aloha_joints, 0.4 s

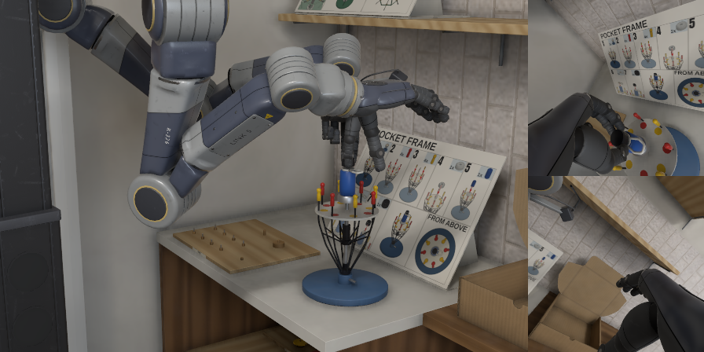R joints -74 15 135 137 45 -78 -46, 380 -360 376, 57 -9 -82, 81 -14 57, 96, tips 15 -12 123, 21 106 124, 4 106 125, -13 107 122, -28 104 102. L joints -34 55 -25 53 -17 -107 89, 532 -87 275, 0 0 -100, -71 -70 0, 19, tips 15 -30 124, 23 -63 124, 6 -64 125, -10 -40 64, -21 -39 58. Torso joints 716. Base. Camera -487 -1110 597, 60 76 -24, 78 -62 0
[-0.598, 0.963, -0.442, 0.928, -0.302, -1.868, 1.547, 0.19, 0.015, -0.030, 0.124, 0.023, -0.063, 0.124, 0.006, -0.064, 0.125, -0.010, -0.040, 0.064, -0.021, -0.039, 0.058, -1.286, 0.256, 2.358, 2.395, 0.785, -1.369, -0.802, 1.00, 0.015, -0.012, 0.123, 0.021, 0.106, 0.124, 0.004, 0.106, 0.125, -0.013, 0.107, 0.122, -0.028, 0.104, 0.102, 0.716, 0.000, 0.000, 0.000]

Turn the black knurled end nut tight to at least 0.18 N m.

[-0.448, 0.839, -0.549, 1.195, -0.203, -1.704, 1.161, 0.01, 0.018, -0.061, 0.111, 0.022, -0.046, 0.120, 0.005, -0.048, 0.118, -0.010, -0.040, 0.061, -0.020, -0.040, 0.054, -1.288, 0.257, 2.356, 2.397, 0.781, -1.369, -0.799, 1.00, 0.015, -0.012, 0.123, 0.021, 0.106, 0.124, 0.004, 0.106, 0.125, -0.013, 0.107, 0.122, -0.028, 0.104, 0.102, 0.715, 0.000, 0.000, 0.000]
